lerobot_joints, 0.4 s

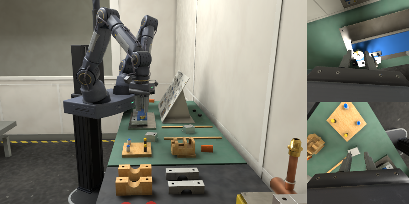R joints -23 34 -46 95 6 54 75, 475 -312 161, 0 0 -100, -100 9 0, 34. L joints -33 39 3 134 -45 27 90, 263 49 68, -1 0 -100, 19 -98 0, 34. Torso joints 582. Base. Camera 1017 -1212 449, -46 86 -24, 88 47 0
{"right_j1.pos": -22.6, "right_j2.pos": 34.5, "right_j3.pos": -45.8, "right_j4.pos": 94.9, "right_j5.pos": 5.9, "right_j6.pos": 53.8, "right_j7.pos": 75.5, "right_grip.pos": 31, "left_j1.pos": -32.9, "left_j2.pos": 38.6, "left_j3.pos": 3.4, "left_j4.pos": 134.2, "left_j5.pos": -44.5, "left_j6.pos": 26.6, "left_j7.pos": 90.1, "left_grip.pos": 31, "t1.pos": 582.2, "forward.pos": 0.0, "left.pos": 0.0, "turn_left.pos": 0.0}

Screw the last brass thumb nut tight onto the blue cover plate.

{"right_j1.pos": -22.6, "right_j2.pos": 34.4, "right_j3.pos": -45.8, "right_j4.pos": 94.9, "right_j5.pos": 5.9, "right_j6.pos": 53.8, "right_j7.pos": 75.5, "right_grip.pos": 31, "left_j1.pos": -32.9, "left_j2.pos": 38.5, "left_j3.pos": 3.6, "left_j4.pos": 134.2, "left_j5.pos": -44.4, "left_j6.pos": 26.8, "left_j7.pos": 90.0, "left_grip.pos": 0, "t1.pos": 582.2, "forward.pos": 0.0, "left.pos": 0.1, "turn_left.pos": 0.0}
